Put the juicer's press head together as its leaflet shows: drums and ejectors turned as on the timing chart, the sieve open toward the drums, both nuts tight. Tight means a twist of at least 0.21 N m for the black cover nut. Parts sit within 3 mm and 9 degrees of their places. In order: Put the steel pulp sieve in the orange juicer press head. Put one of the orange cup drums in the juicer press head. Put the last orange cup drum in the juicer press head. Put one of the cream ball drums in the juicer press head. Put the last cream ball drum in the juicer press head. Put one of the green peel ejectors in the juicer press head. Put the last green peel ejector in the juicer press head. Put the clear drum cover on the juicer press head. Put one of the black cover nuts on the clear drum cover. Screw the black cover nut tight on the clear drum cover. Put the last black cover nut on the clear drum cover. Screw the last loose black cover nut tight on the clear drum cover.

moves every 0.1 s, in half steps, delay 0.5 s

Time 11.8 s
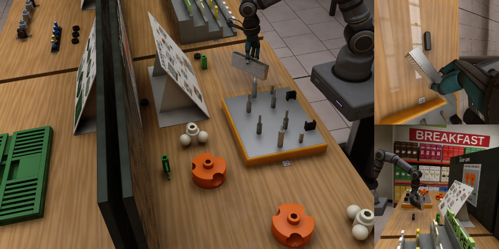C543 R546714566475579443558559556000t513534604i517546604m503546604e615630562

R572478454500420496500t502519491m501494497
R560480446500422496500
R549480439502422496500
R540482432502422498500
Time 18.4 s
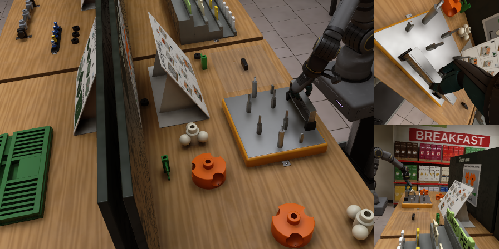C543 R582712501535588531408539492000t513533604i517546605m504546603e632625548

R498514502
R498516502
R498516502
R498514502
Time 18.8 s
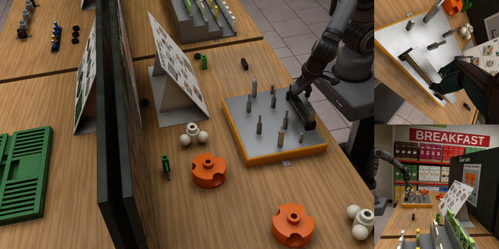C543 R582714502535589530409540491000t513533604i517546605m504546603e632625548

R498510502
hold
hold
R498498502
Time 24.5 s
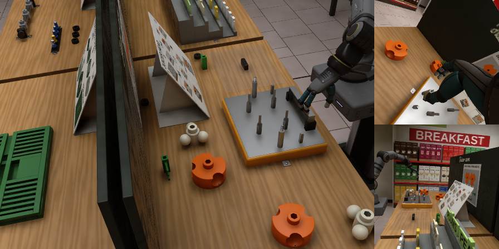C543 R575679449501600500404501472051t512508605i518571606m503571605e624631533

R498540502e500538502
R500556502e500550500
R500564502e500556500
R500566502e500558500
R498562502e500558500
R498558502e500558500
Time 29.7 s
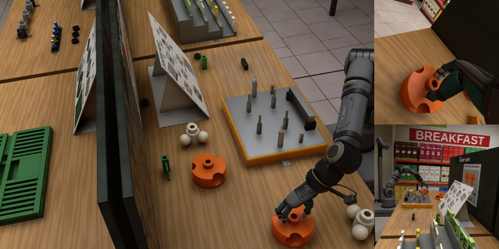C543 R553724391501600500402501481042t513513605i518568606m503567605e608660469

Rt500505500i500495500m500495500
Rt500505500m500495500
Rt500505500i500494500m500495500
Rt500504500i500493500m500495500
Rt500504500i500493500m500495500
Rt500504500i500499499m500495500
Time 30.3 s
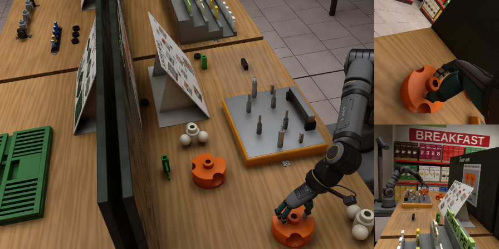C543 R552725391501600500402501481044t513511605i518568606m503568605e608660469

Rt499500500m500495500
Rm500495500
Rt500507499i500492499m500498499
R500498502t501514497i500489498m500497498
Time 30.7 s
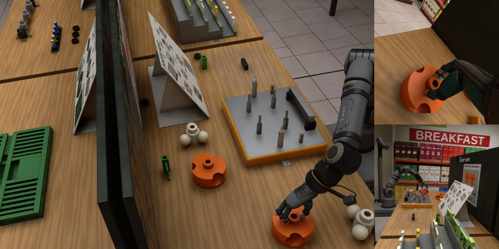C543 R552725391501600500402501481032t513517605i518561606m503561605e608660469

R500494502t501510498i500493499m500499499
R500488502t501511498i499493499m500497499
R498470502t501512497i499492498
R498450504t501514497i499491498m500495498
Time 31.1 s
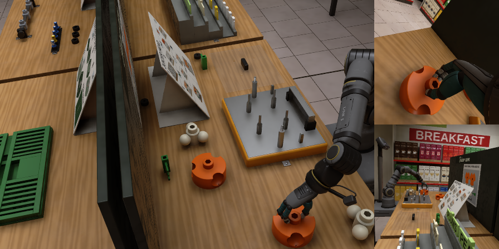C543 R552725391501600500402501481029t513517605i518560605m503557606e608660469

R496420510500498500500t501515496i500490497
R490396522500494500500t501517496i500488497m501494498
R477392552500486500500t501518495
R463406583500478500500
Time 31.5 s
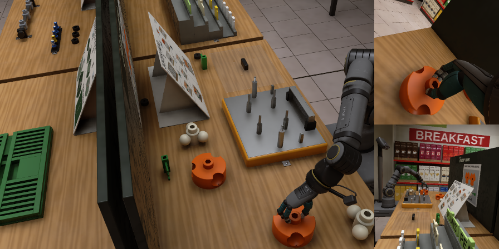C543 R553724391501600500402501481026t513519605i518558605m503557605e608660469

R448426611500472500500
R442444625500468500500
R442454633500466500500
R446456637500464500500
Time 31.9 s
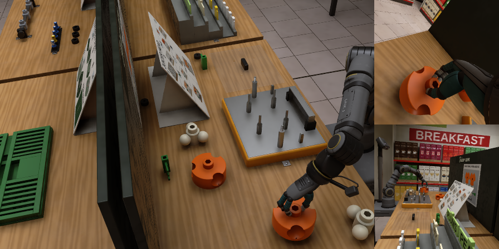C543 R552715392500600500402501480024t513520605i518557605m503557605e610658471

R454458641500464500500
R462458643500462500500
R473458646500462500500
R485456646500462502500
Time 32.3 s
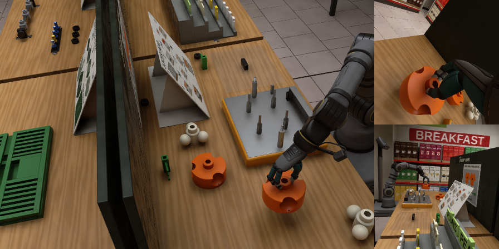C543 R545702406501600500405501467024t513520605i519557605m504557605e616654481

R499456646500462502500
R511458646500462500500
R520458644500462500500
R526462644500462500500t503517495
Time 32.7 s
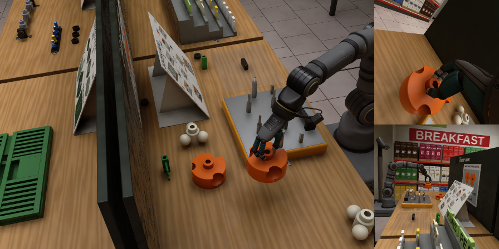C543 R538696428501600500413501450024t513520605i519557605m504557605e623652487

R528474638500464500500
R528492626500468500500
R520516592500476498500
R513532558
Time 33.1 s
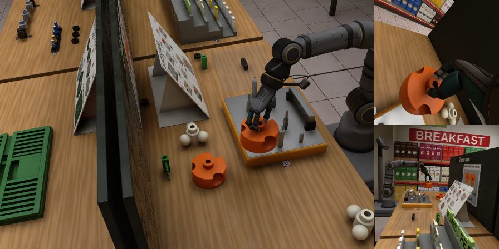C543 R536690450500600500425501434024t513520605i519557605m504557605e629651490

R506530528
hold
hold
Rt501516495i498488496
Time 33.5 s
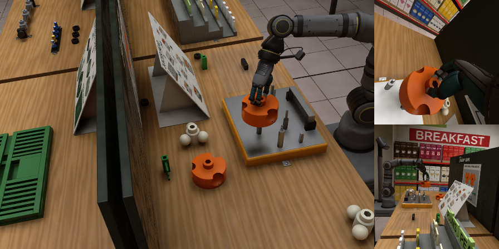C543 R540685472500600500439500421024t514521604i519557606m504557605e631651492

hold
hold
hold
hold
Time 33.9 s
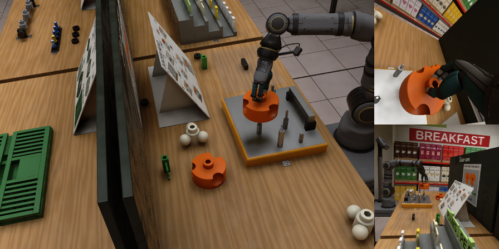C543 R542689479500600500444500417024t514521604i519557606m504557605e630651493

R498498498
hold
hold
hold
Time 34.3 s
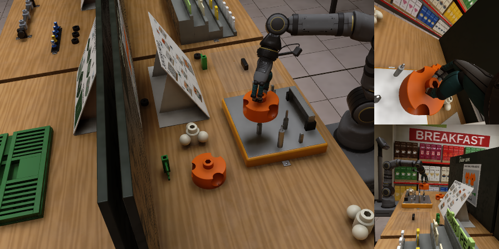C543 R542690479501600500444501417024t514520604i518557605m504557605e630651493

hold
R502506500500494504500t500517496
R504516498498490506500
R504532498498488506500
R502546498
R500552500
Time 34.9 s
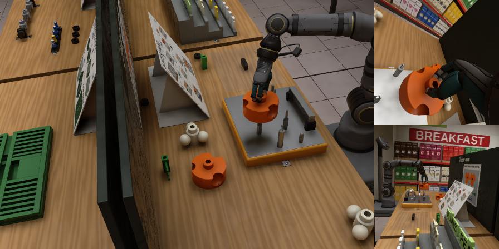C543 R541690479501600500444501417024t514520604i518557605m504557605e630651493

R500550502
R500540502
R500530502
R500526500
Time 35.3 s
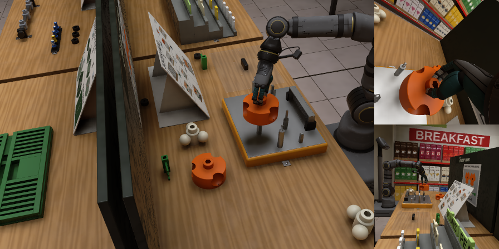C543 R542693479498600499448499415024t513520605i518556605m504557605e631651493

R500524500
R498528500
R498532500
R498536500
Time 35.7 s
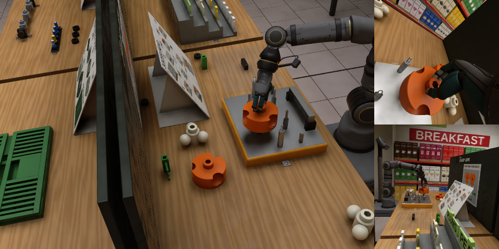C543 R542701479498600499448498414024t513520605i518556605m504557605e631651493

R500536500
R500536500
R500534500
R500524502
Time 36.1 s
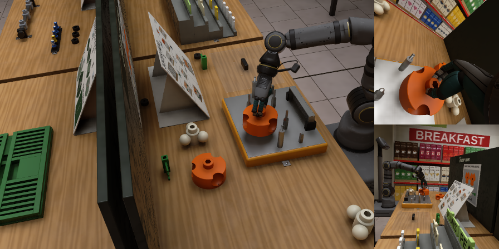C543 R542705479498600499448498414024t513520605i518556605m504557605e631651493

R500514502
hold
hold
hold
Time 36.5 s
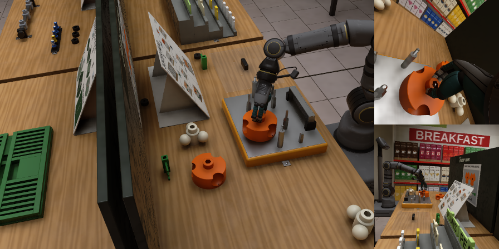C543 R542711478498600499448498414024t513520605i518556605m504557605e630651493

R498500500t500509498i500494499m500497499
Rt501500500i500499500m500499500
R498498500t500499500i500501500m500501500
R498494500t500499500i500502500m500502500
R498478500t500499500i500502500m500503500
R494458496500502500500t500498500i500503500m500503500
R472444482500512500500t500492500i500508500m500508500
R447442461500526500500t500488500i500512500m500512500
R419466439500540498500t500491500
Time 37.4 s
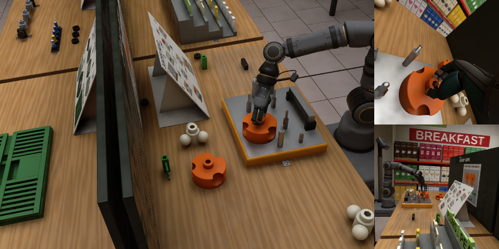C543 R542713479498600499448498414027t513518605i518558606m503558606e630651493

R399494424500548498500
R387516414500554498500t500499500
R382526410500556500500
R380530408498558502500
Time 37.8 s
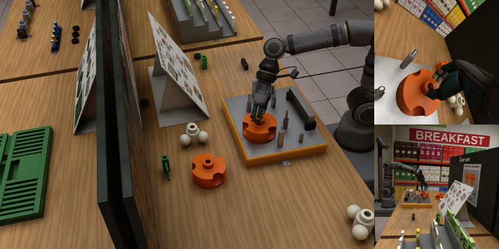C543 R541708478498600500447498415034t513515605i518562606m503562606e630651493

R380532406498558502500
R384534408498556502500
R391536414498552502500
R413536432500542502500
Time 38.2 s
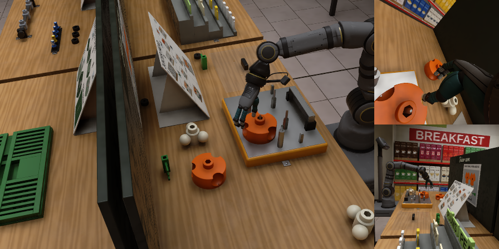C543 R528705468500600501429500429053t513506605i518571606m503572606e622652492

R437536451500530504500
R462526471
hold
R492506496500504502500
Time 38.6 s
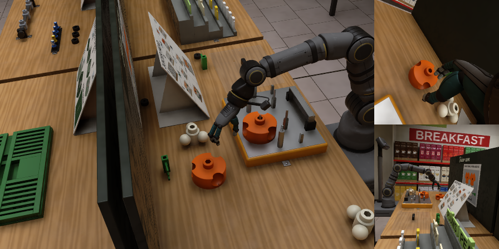C543 R509710454501600500411501454053t513506605i518571606m503572606e606656488

hold
hold
R500500502
hold
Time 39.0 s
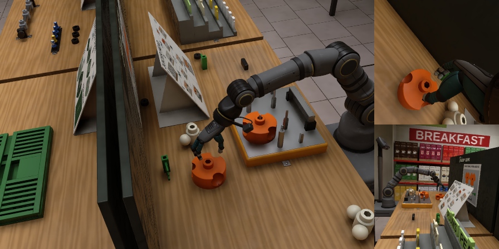C543 R498715444501600500404501471053t513506605i518571606m503572606e596663480

hold
R500498502
hold
hold
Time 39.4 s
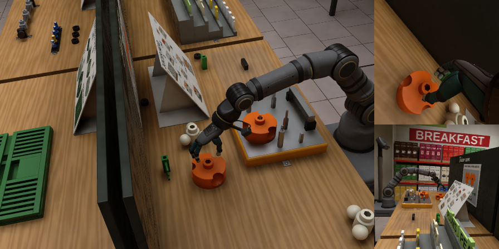C543 R497716444500600500404500473053t513506605i518571606m503572606e595663480

R500516502t500503500i500497500m500496500
R502534504
R502548504t500504500
R502548504t500504500i500497500
R500536502t499501500i500499500
Rt500503499i500497499m500498499
Rt499500500i500501500m500500499
hold
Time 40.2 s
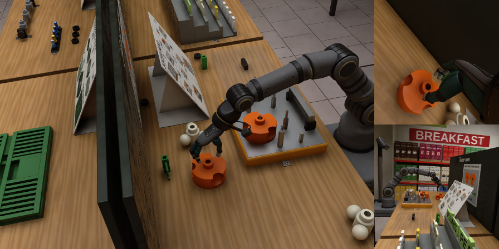C543 R497718444500600500404500473049t513508605i518569606m503569606e595663480

Rm500501500
Rt500499500
Rt500502500i500497500m500498501
Rt500505500i500495500m500496501
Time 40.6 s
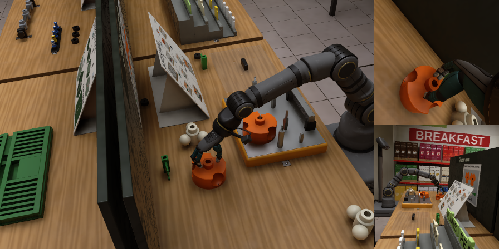C543 R497724444500600500404500473044t513511605i518567605m503568605e595664479

Rm500495500
Rt500505500i500494500m500494500
Rt500505500i500494500m500494500
Rt500505500i500494500m500495500
Rt500505500i500494500m500500499
Rt500501500
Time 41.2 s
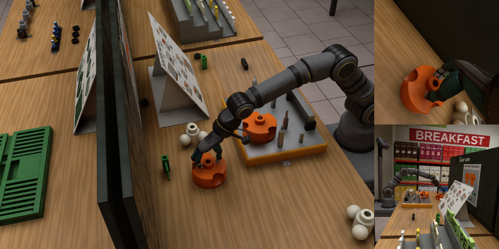C543 R497725444500600500404500473041t512512605i518566606m503566606e595664479

Rt501507498i499495499m500496499
Rt501513497i499492498m500494499
Rt501509498i499494498m500495500
Rt501510498i500493498
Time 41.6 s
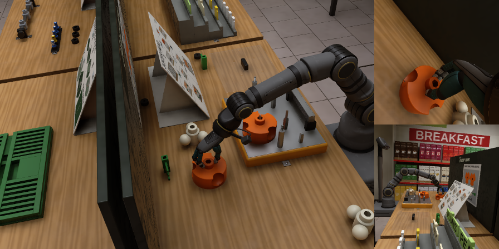C543 R497725444500600500404500473030t513518605i518559606m503561606e595664479

R500498502t501512497i500492498m500496499
R500494502t501513497
R500488502
R502472510
R504454522500498500500t501514496i499490497m501495498
R509440552500496500500t502516496i499489497
R515430584500494500500t502518495i499488496m501494498
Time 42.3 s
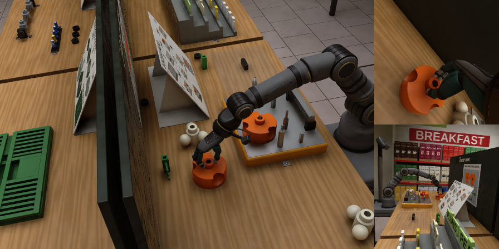C543 R497725444500600500404500473026t512519605i518557606m503559605e595664479

R520428612500494500500m500494498
R526428628500492500500
R532430637500492500500
R540430635500490498500
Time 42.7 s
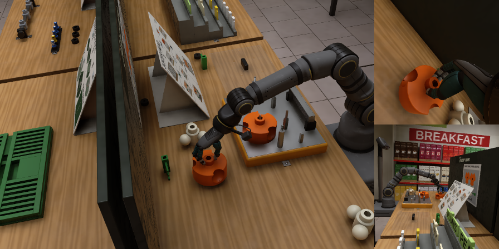C543 R498721446500600500404500473026t512520604i518557606m503559605e596663480

R552430631500490498500
R564430625500490498500
R578430617500490500500
R590430608500490500500
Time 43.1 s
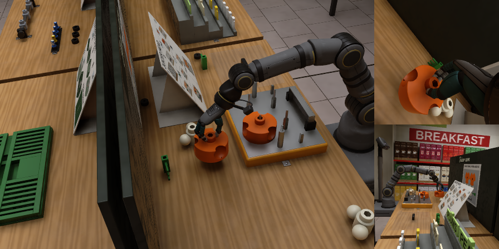C543 R501710463500600500405500469026t513520604i518557605m503559605e601659487

R600430598500490500500
R608434590500492498500
R611446586500492498500
R607462578500492498500
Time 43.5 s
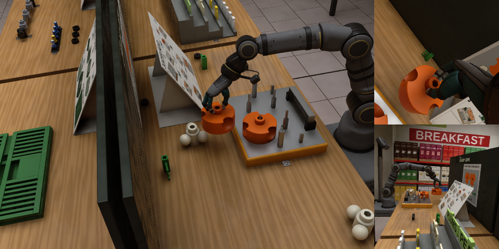C543 R508700483500600500407500464026t513520604i518557605m503559605e609655493

R581492557
R551518537500496498500
R524526518
hold
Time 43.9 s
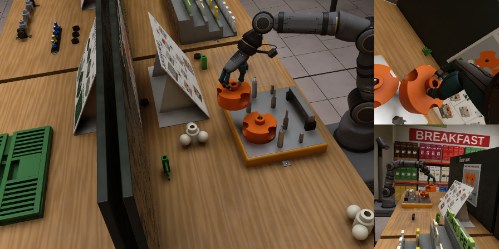C543 R524689498499600500408499460026t513520604i518557605m503559605e621652494

hold
hold
hold
hold
